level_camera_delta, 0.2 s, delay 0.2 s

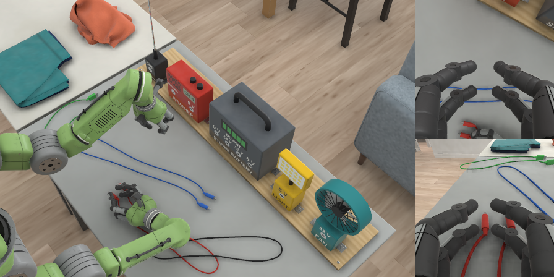R -279 1296 684, -75 27 61, 63 1 78, 14, tips 18 -15 147, 18 15 147, -18 16 146, -18 -15 146. L -157 1177 871, 11 96 24, 91 0 -42, 20, tips 18 18 147, 18 -18 146, -18 -18 146, -18 18 146. Base. Camera 1331, 0 82 57, 100 0 0

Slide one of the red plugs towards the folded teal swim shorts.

R499511500500500499501t500500500i500500500m500500500r500499500 L500500499t500500499i500500500m500500500r500500500 B500500500
